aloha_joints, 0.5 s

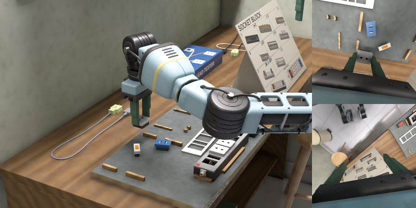R joints 163 -4 -73 65 -61 115 -99, 428 61 324, 0 0 -100, 0 100 0, 110. L joints -41 105 96 70 87 -106 19, 498 626 95, 2 0 -100, -43 90 -1, 41. Torso joints 232. Base. Camera -617 1253 733, 77 -47 -42, -52 -85 0
[-0.719, 1.827, 1.678, 1.216, 1.519, -1.852, 0.338, 0.37, 2.846, -0.061, -1.278, 1.136, -1.059, 2.011, -1.733, 1.00, 0.232, 0.000, 0.000, 0.000]

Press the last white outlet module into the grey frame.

[-0.658, 1.641, 1.667, 1.670, 1.623, -1.908, 0.079, 0.26, 2.845, -0.061, -1.279, 1.136, -1.060, 2.011, -1.734, 1.00, 0.232, 0.000, 0.000, 0.000]
